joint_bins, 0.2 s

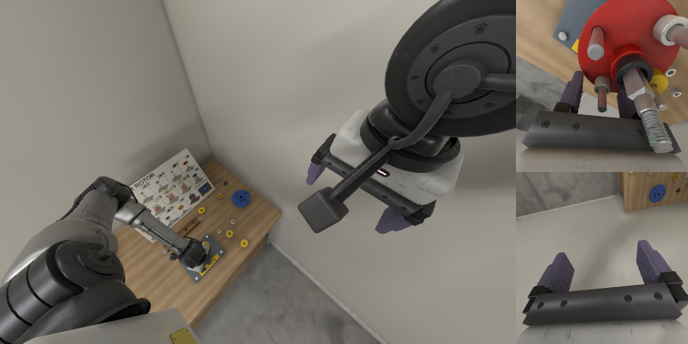R joints 133 14 -100 103 -49 83 -97, 379 27 742, 0 0 -100, 0 100 0, 94. L joints 9 61 -85 116 16 -57 19, 135 294 99, 0 0 -100, 86 51 0, 52. Torso joints 703. Base. Camera 213 47 960, 41 37 -83, 67 -74 0

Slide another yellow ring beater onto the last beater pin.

128 128 128 128 128 128 128 255 128 128 128 129 128 128 128 141 128 128 128 128
